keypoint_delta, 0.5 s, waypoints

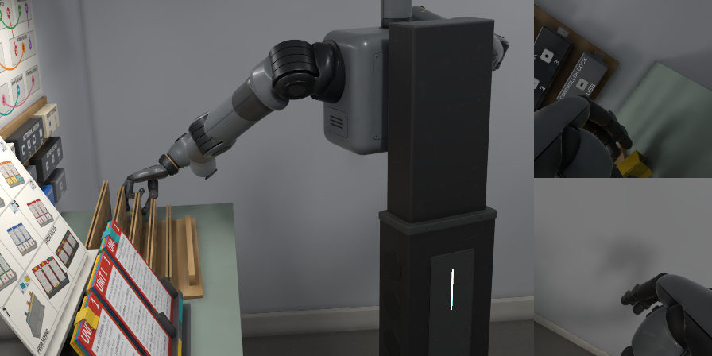R 365 402 2375, 0 100 0, 3 0 100, 96, tips 17 -13 122, 29 106 123, 6 107 125, -18 107 121. L -384 651 1969, -25 92 -31, 96 28 4, 29, tips 17 -24 123, 26 -70 124, 6 -70 125, -13 -40 67. Base. Camera 689, -1 28 96, 100 4 0

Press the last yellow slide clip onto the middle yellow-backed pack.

R500500500 L500510500497498500505501500t500500500i500500500m500501500r500500500 B500500500
